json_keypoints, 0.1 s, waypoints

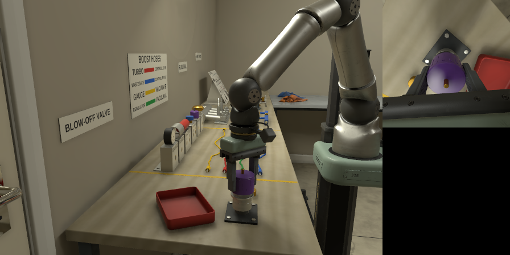R 419 -371 85, 0 0 -100, 69 -72 0, 57. Base. Camera 1146 -349 400, -95 -20 -23, -20 98 -1
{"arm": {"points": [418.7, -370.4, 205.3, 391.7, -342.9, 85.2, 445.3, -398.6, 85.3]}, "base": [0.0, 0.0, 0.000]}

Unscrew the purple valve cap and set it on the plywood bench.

{"arm": {"points": [419.3, -369.9, 206.2, 386.9, -365.7, 86.2, 451.9, -374.9, 86.3]}, "base": [0.2, 0.0, 0.000]}
